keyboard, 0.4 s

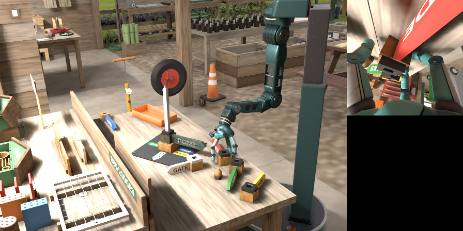R 231 861 1562, 14 88 -46, 98 -4 22, 67, tips 0 -81 152, 19 11 152, -19 11 152. Base. Camera 892, -2 38 93, 100 5 0

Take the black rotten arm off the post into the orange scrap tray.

> d2 r12 w7 x1
